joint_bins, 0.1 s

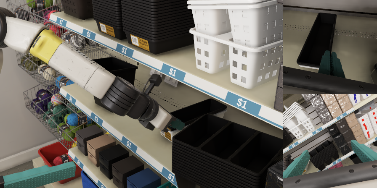R joints 26 -68 -41 134 35 51 119, 180 -382 273, 99 -11 -7, -13 -95 -29, 110. L joints -8 20 31 114 92 -45 91, 652 -42 68, 78 7 -62, -3 -99 -15, 4. Camera 35 -734 614, 52 74 -43, 81 -59 -3

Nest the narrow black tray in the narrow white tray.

128 128 128 128 128 128 128 255 128 128 128 128 128 128 128 54
